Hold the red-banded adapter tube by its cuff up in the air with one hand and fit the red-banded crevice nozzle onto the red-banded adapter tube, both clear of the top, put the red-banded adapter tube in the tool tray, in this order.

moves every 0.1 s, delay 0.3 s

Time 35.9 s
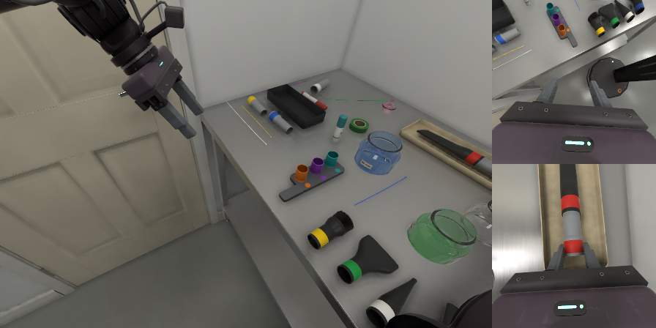C547 R677622345486586550585485550035e620540271 L475567336549587496493500400062e404514269

R498498498500500500511
hold
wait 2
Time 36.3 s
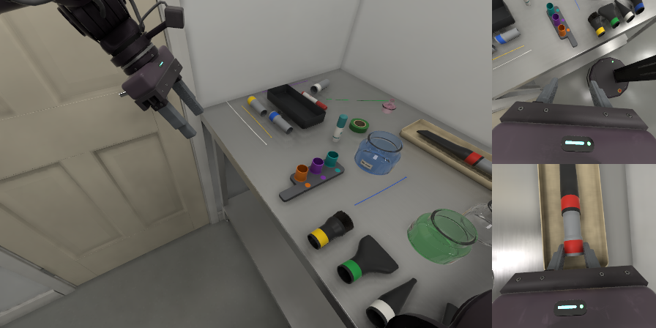C547 R677622344486586550585485550035e620540271 L475567336549587496493500400062e404514269

hold
hold
R499498498
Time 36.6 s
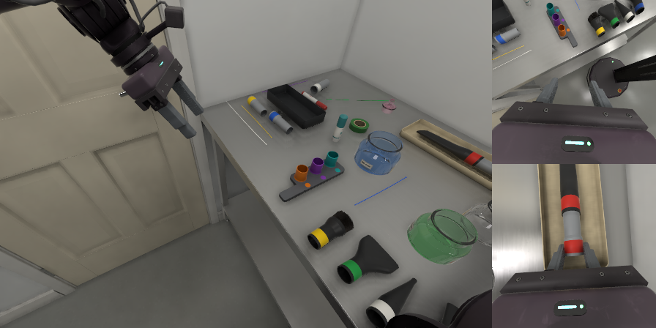C547 R677622344486586550585485550035e620540271 L475567336549587496493500400062e404514269

R499496497
R499492495
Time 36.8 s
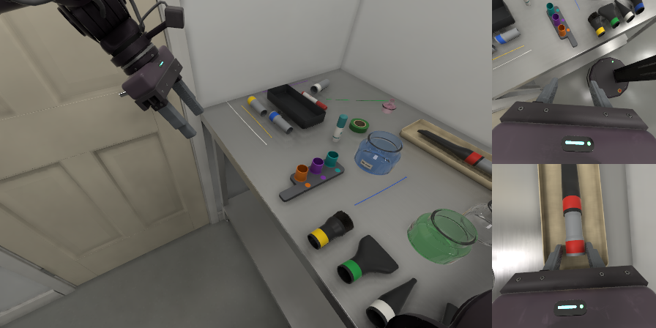C547 R677622344486586550585485550046e620540271 L475567336549587496493500400062e404514269

R500486491
R500481489
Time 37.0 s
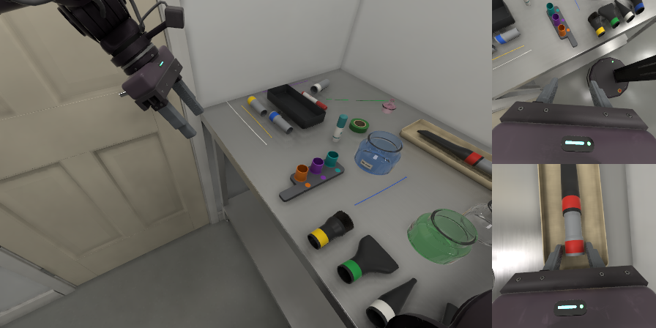C547 R677622344486586550585485550046e620540271 L475567336549587496493500400062e404514269

R497474488
R493468489
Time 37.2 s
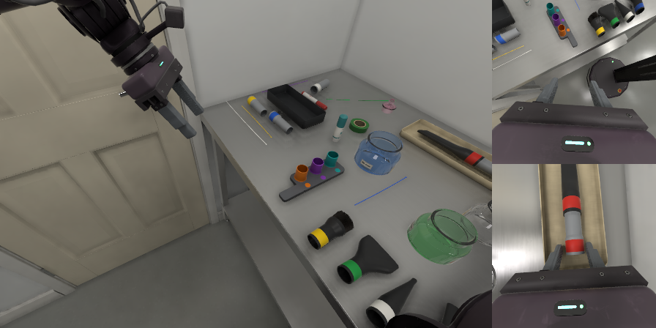C547 R677621344486586550585485550046e620539271 L475567336549587496493500400062e404514269

R487462490e489473505
R482459492e484470508
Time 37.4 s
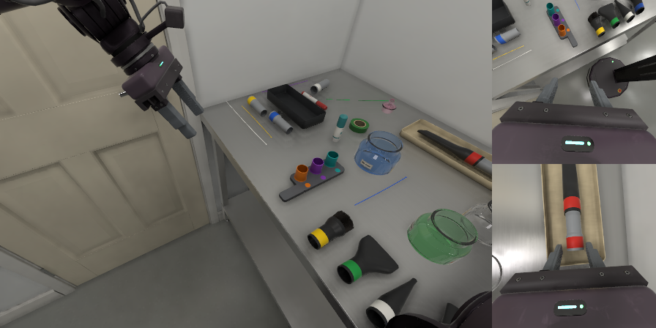C547 R678617342486586550585485550046e619536270 L475567336549587496493500400062e404514269

R480461494e483471507
R481465496e484477507
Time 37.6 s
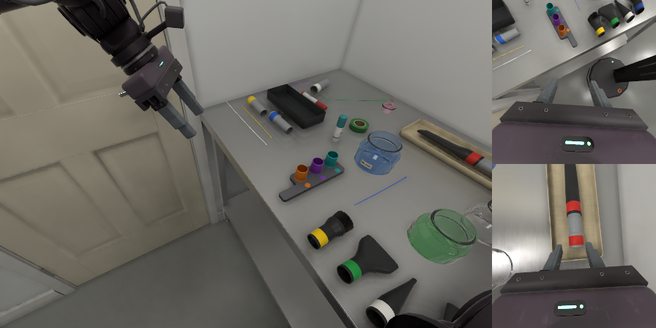C547 R677610340486586550585485550046e618530270 L475567336549587496493500400062e404514269

R486475496e489486505
R492485497e494493502
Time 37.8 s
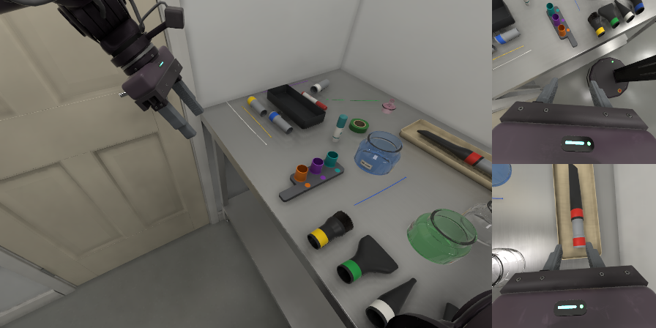C547 R673601338486586550585484550046e614522272 L475567336549587496493500400062e404514269

R496493498
R498497499
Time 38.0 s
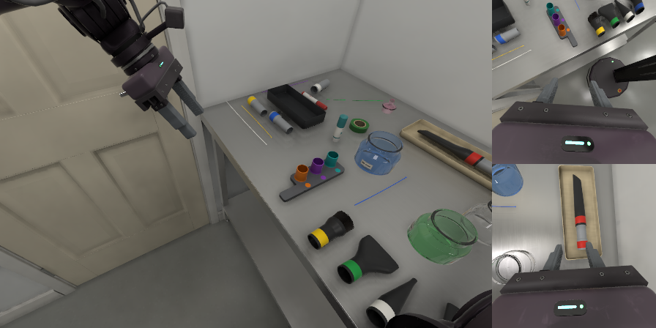C547 R669593337486586550585484550046e610516273 L475567336549587496493499400062e404514269

hold
hold
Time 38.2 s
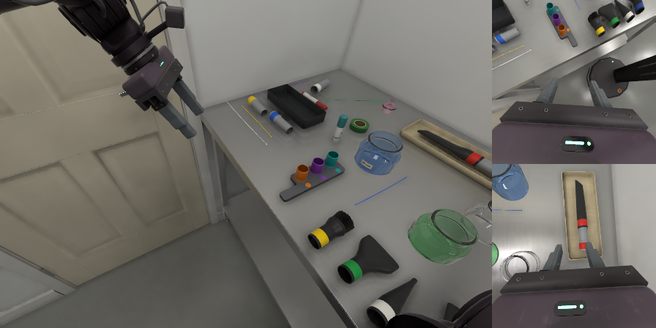C547 R668590337486586550585485550046e608514274 L475567336549587496493500400062e404514269

hold
hold
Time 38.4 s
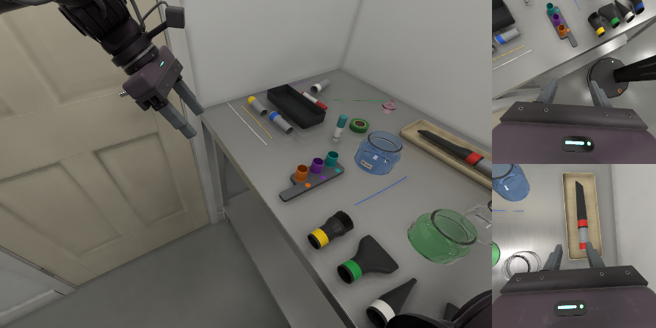C547 R667589337486586550585485550046e608513274 L475567336549587496493500400062e404514269

hold
R499500499
hold
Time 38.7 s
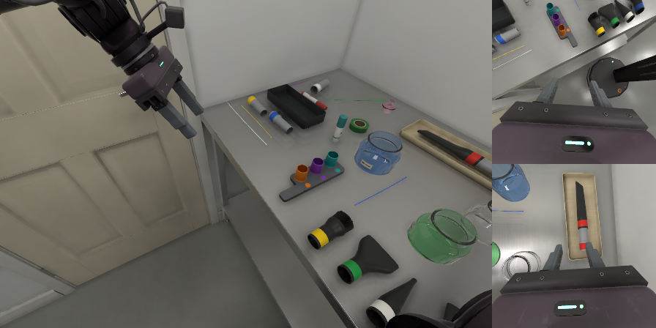C547 R667589337486586550585485550046e608513274 L475567336549587496493500400062e404514269

hold
hold
hold
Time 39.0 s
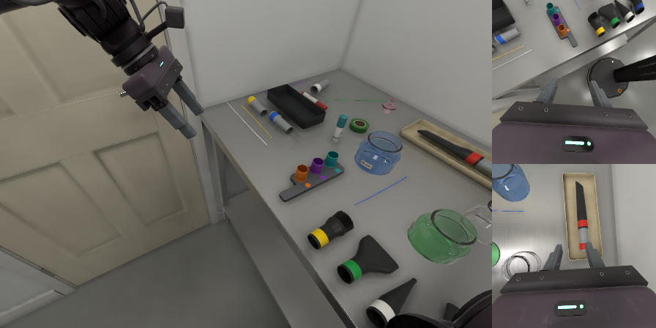C547 R667589337486586550585485550046e608513274 L475567336549587496493500400062e404514269

hold
hold
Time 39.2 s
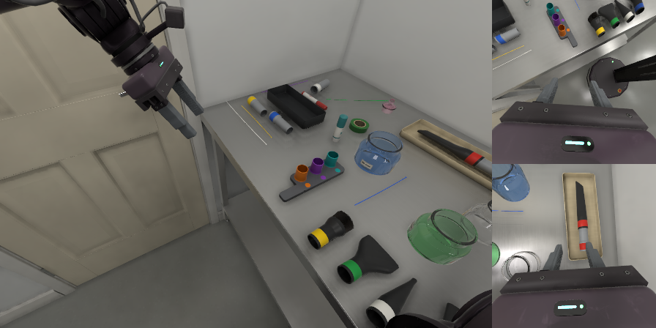C547 R667590337486586550585485550046e608514274 L475567336549587496493500400062e404514269

hold
hold
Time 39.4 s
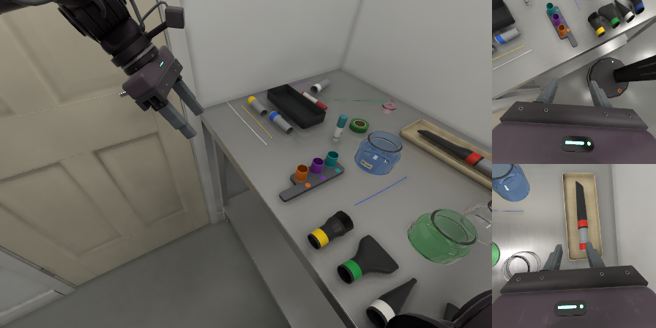C547 R667590337486586550585485550046e608514274 L475567336549587496493500400062e404514269

hold
hold
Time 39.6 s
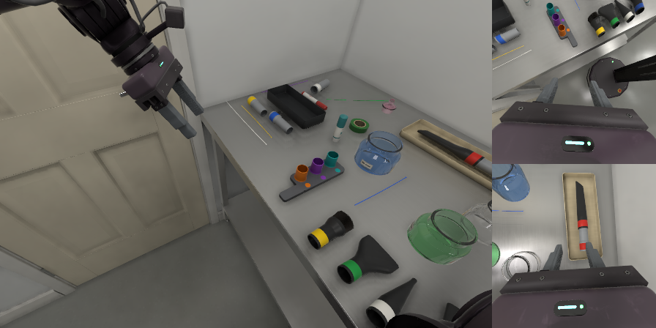C547 R667590337486586550585485550046e608514274 L475567336549587496493500400062e404514269

hold
hold
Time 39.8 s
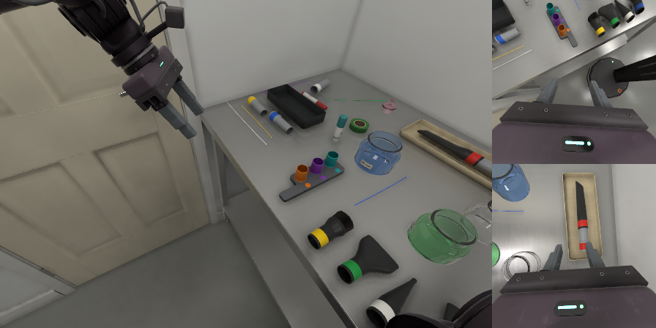C547 R667590337486586550585485550046e608514274 L475567336549587496493500400062e404514269

done
